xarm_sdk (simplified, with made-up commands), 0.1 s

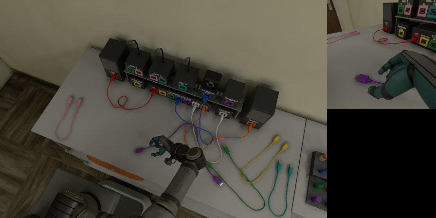R 381 -165 53, -42 58 -70, 82 57 -1, 19, tips 13 17 105, 13 61 105, 6 36 62. Base. Camera 162 -315 1000, 39 17 -91, 37 -93 -1
arm.set_servo_cartesian([381.3, -164.8, 53.1, -178.8, -45.7, 124.0])
arm.set_gripper_position(199)
arm.move_thumb(12.8, 17.3, 104.5)
arm.move_index(12.8, 61.4, 105.4)
arm.move_middle(5.5, 36.2, 62.4)
base.move(0.0, 0.0, 0.0)

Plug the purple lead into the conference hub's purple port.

arm.set_servo_cartesian([378.2, -147.8, 44.9, -178.7, -45.6, 123.9])
arm.set_gripper_position(189)
arm.move_thumb(12.6, 17.4, 104.5)
arm.move_index(12.8, 60.4, 105.4)
arm.move_middle(5.5, 36.2, 62.5)
base.move(0.2, -0.1, 0.0)
